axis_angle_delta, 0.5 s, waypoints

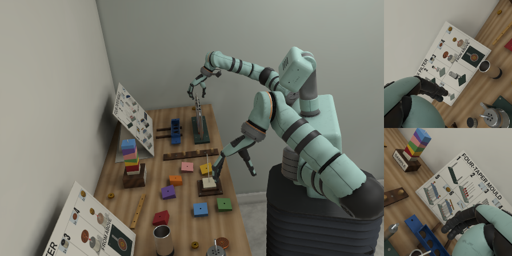R 566 -346 1111, 1 1 -100, 89 45 2, 40, tips 13 13 105, 20 65 106, 5 65 105. L 247 420 1222, -9 20 -98, -93 -37 1, 81, tips 13 10 103, 18 -89 104, 3 -90 105. Base. Camera 120 1108 1748, 28 -83 -47, -96 -28 -9

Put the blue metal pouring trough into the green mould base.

right position: -1.1 0.6 4.2; rotation: -0.44 0.25 -0.86 6.4; gripper: 6.0; thumb: 0.0 -1.1 0.0; index: 0.0 1.1 0.0; middle: 0.0 1.1 0.0
left position: 0.0 -0.1 0.0; rotation: -0.73 -0.67 -0.13 0.1
base: 0.0 0.0 0.0
